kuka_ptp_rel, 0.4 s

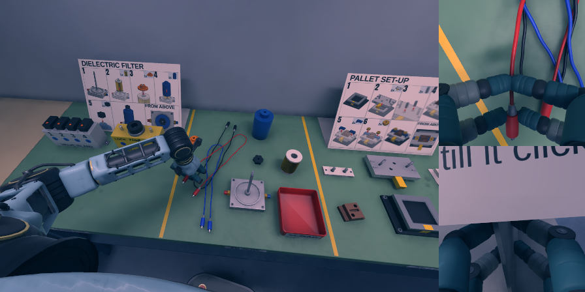R joints -51 11 65 123 150 46 18, 104 -748 308, 7 -100 -2, -85 -5 -52, 0, tips 19 -9 130, 19 4 131, -19 7 131, -19 -5 131. L joints 29 47 -53 105 44 -81 123, 444 220 37, 15 1 -99, -23 -97 -4, 0, tips 19 5 109, 19 -6 110, -19 -12 107, -19 13 108. Torso joints 850. Base. Camera 124 19 664, 59 17 -79, 28 -96 0

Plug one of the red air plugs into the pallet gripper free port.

L: PTP_REL {A1 0.52, A2 8.49, A3 -2.81, A4 7.40, A5 -1.33, A6 4.26, A7 -21.23}
